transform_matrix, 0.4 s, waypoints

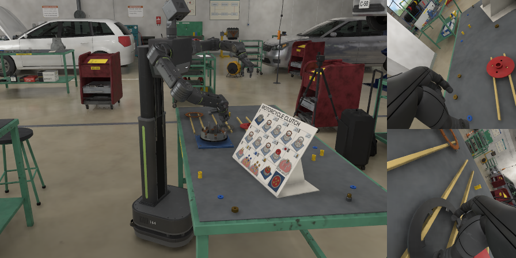R 410 -1 870, 25 13 -96, -46 89 0, 38, tips 13 4 105, 13 74 105, 5 37 62, -9 34 56, -18 33 50. L 452 302 1138, 0 0 -100, -91 42 0, 34, tips 13 -8 105, 13 -71 105, 5 -37 62, -8 -34 56, -18 -33 50. Base. Camera 1082 -1905 1504, -40 86 -31, 91 42 0
right matrix: -0.855 -0.456 0.246 0.410 -0.437 0.890 0.128 -0.001 -0.278 0.002 -0.961 0.870; gripper: 0.038; thumb: 0.013 0.004 0.105; index: 0.013 0.074 0.105; middle: 0.005 0.037 0.062; ring: -0.009 0.034 0.056; little: -0.018 0.033 0.050
left matrix: -0.419 -0.908 0.002 0.452 -0.908 0.419 -0.001 0.302 0.001 -0.002 -1.000 1.138; gripper: 0.034; thumb: 0.013 -0.008 0.105; index: 0.013 -0.071 0.105; middle: 0.005 -0.037 0.062; ring: -0.008 -0.034 0.056; little: -0.018 -0.033 0.050
base: 0.000 0.000 0.000

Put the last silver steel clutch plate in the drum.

right matrix: -0.855 -0.455 0.248 0.410 -0.437 0.890 0.127 -0.001 -0.278 0.001 -0.960 0.865; gripper: 0.040; thumb: 0.013 0.003 0.105; index: 0.013 0.076 0.105; middle: 0.005 0.037 0.063
left matrix: -0.419 -0.908 0.001 0.452 -0.908 0.419 -0.002 0.302 0.001 -0.002 -1.000 1.138; ring: -0.008 -0.034 0.055
